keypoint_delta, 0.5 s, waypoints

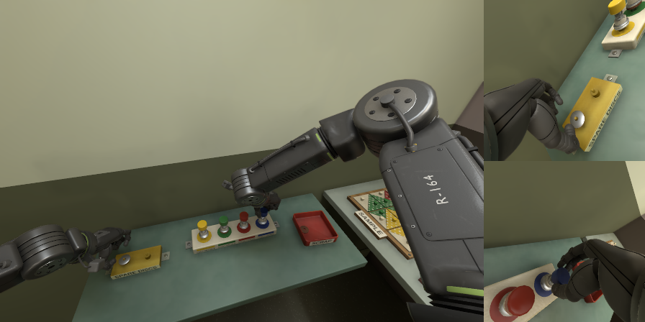R 68 475 412, 0 100 0, 67 0 74, 27, tips 12 20 104, 21 59 106, 5 60 105, -8 35 47, -18 35 43. L -329 504 287, 0 100 0, -14 0 -99, 23, tips 13 -14 90, 14 -64 92, 5 -37 62, -8 -34 55, -18 -33 50. Base. Camera 1321, 0 56 83, 100 0 0

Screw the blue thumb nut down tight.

R500501500556499486447499511t500497500i499504500m500502500r500500504l500498504 L501500500499500496500500505t500501500i500500500m500500499r500500500l500500500 B500500500
